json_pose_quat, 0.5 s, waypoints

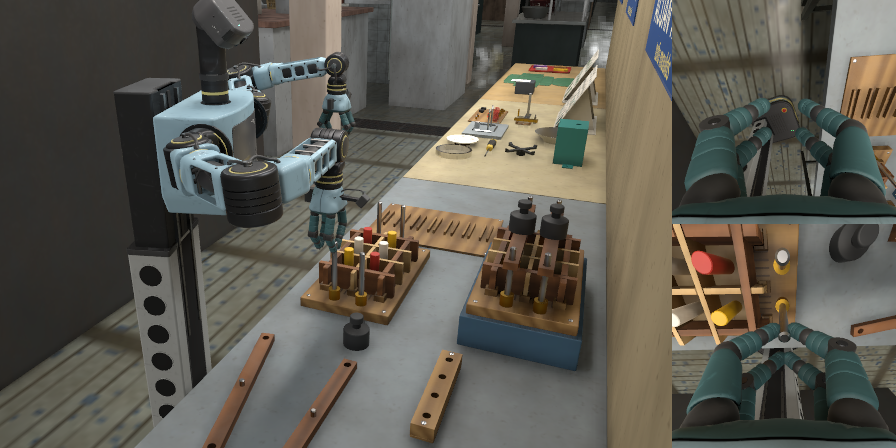R 332 -157 147, -1 -2 -100, -28 -96 2, 5, tips 19 -10 130, 19 11 130, -19 5 130, -19 -4 130. L 272 498 217, 0 0 -100, 94 -35 0, 28, tips 18 22 131, 19 -22 131, -19 -22 131, -19 21 131. Base. Camera 488 -1312 693, -11 91 -39, 99 12 0
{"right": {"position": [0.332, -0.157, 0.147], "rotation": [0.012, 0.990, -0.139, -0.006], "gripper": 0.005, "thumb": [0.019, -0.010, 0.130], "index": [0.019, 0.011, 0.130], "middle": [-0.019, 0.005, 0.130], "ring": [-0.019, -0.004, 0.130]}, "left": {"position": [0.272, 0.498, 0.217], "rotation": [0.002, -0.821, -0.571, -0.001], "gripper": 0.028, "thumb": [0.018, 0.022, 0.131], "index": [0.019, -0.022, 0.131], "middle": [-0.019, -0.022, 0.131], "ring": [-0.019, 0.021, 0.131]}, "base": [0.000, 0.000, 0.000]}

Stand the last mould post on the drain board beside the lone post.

{"right": {"position": [0.332, -0.157, 0.133], "rotation": [0.013, 0.990, -0.139, -0.006], "gripper": 0.000, "thumb": [0.019, 0.011, 0.119], "index": [0.019, -0.024, 0.106], "middle": [-0.019, -0.027, 0.106], "ring": [-0.019, 0.028, 0.106]}, "left": {"thumb": [0.018, 0.023, 0.131], "ring": [-0.019, 0.022, 0.131]}}
